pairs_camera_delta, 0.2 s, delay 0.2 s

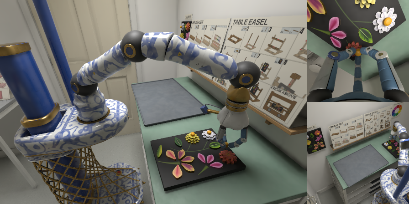R 260 145 520, 5 87 49, 88 -27 39, 13, tips 0 -14 147, 13 7 147, -13 8 146. Base. Camera 470, -6 -87 -49

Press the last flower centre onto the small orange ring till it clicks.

position x=+8 y=+20 z=-15 rotation rx=-0.3 ry=+0.2 rz=-0.2 grip=-13 thumb thumb_x=+0 thumb_y=+2 thumb_z=-1 index index_x=-3 index_y=-1 index_z=-1 middle middle_x=+2 middle_y=-2 middle_z=-1 | base forward=+0 left=+0 turn_left=+0.0
